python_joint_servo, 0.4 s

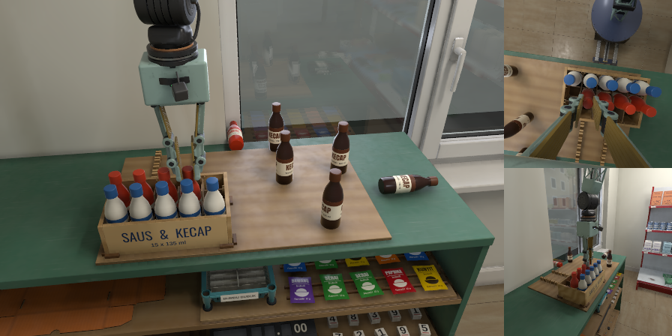R joints 16 42 118 0 20 -16, 673 -186 165, 0 0 -100, 0 100 0, 24. Torso joints 225. Base. Camera -77 -256 647, 83 -7 -55, -10 -99 -2
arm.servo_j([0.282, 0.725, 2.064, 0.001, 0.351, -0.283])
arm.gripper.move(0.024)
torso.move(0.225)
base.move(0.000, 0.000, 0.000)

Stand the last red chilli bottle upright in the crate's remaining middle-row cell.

arm.servo_j([0.282, 0.721, 2.064, 0.000, 0.356, -0.282])
arm.gripper.move(0.039)
